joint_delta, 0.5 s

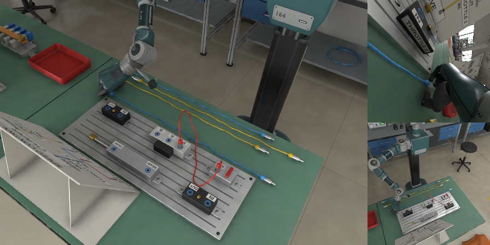R joints 83 67 -115 97 28 -64 64, 533 -458 2, -12 -50 -86, 96 -27 1, 14, tips 17 27 106, 17 67 108, 6 44 75, -10 41 66, -21 39 59. Torso joints 668. Base. Camera 1082 217 782, -56 -35 -75, -56 83 3

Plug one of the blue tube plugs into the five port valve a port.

R486498480542428426499500t500500500i500501500m499500500l500500500
